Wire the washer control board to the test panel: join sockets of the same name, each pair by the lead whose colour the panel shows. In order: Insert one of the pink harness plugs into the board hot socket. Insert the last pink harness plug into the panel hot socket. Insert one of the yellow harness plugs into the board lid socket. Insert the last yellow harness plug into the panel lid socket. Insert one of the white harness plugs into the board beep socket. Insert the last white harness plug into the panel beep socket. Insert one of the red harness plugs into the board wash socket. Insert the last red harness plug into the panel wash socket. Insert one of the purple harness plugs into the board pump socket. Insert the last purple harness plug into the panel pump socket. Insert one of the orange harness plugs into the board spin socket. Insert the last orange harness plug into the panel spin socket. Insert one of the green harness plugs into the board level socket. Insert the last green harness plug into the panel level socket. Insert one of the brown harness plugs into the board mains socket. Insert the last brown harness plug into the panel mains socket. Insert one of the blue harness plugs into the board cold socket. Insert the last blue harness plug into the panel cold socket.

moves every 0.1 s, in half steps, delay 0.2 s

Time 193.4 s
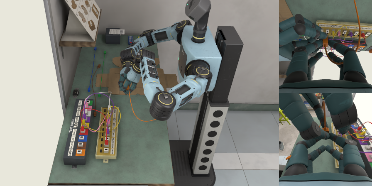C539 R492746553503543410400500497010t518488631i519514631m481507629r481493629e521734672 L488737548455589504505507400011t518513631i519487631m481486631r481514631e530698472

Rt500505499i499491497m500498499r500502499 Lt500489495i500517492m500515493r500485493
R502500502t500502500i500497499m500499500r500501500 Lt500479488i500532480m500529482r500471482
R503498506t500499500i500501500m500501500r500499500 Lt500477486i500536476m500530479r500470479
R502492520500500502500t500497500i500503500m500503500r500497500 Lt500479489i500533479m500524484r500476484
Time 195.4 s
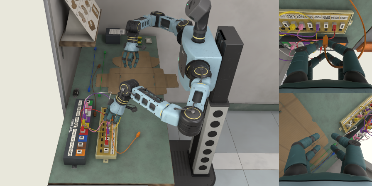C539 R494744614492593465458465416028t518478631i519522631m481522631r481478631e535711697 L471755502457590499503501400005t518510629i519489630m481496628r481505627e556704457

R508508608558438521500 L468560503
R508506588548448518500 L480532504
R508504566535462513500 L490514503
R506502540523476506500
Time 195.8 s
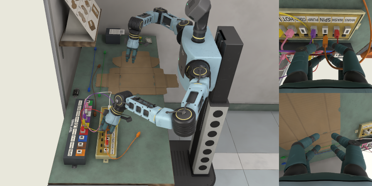C539 R494745631487599491492490401028t518478631i519522631m481522631r481478631e539708700 L465767501458591498503500400005t518510629i519489630m481496628r481505627e551706459

R502502520512488503500
hold
hold
R502502502 L502502500
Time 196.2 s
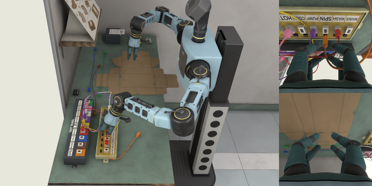C539 R495745636485599499503500400028t518478631i519522631m481522631r481478631e541707701 L465767502458591499503500400005t518510629i519489630m481496628r481505627e550706459

hold
L502504500
L502516500504500500500
L502528500508498501500
L502532498
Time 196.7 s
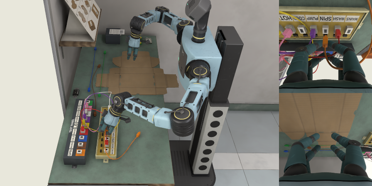C539 R495745637485599500503500400028t518478631i519522631m481522631r481478631e541707701 L465768502458591499503500400005t518510629i519489630m481496628r481505627e550707459

L502528500
L502522500502500500500
L502518502
L502518500
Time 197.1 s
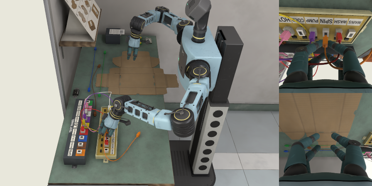C539 R495745636485599500503500400028t518478631i519522631m481522631r481478631e541707701 L465772501457590501504503400005t518510629i519489630m481496628r481505627e551708459

L502520500
L502520498
L502522498
hold
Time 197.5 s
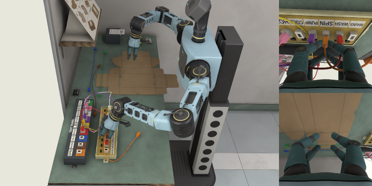C539 R495745637485599500503500400028t518478631i519522631m481522631r481478631e541707701 L465774502458591502504504400005t518510629i519489630m481496628r481505627e550708459

hold
hold
hold
L502526496
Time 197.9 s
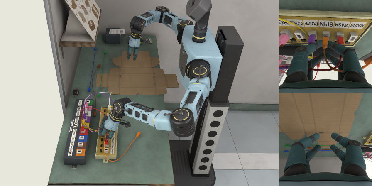C539 R495745637485599499503500400028t518478631i519522631m481522631r481478631e541707701 L465775502458591502504504400005t518509629i519489630m481496628r481505627e550708460

L502536496
hold
hold
L502516496
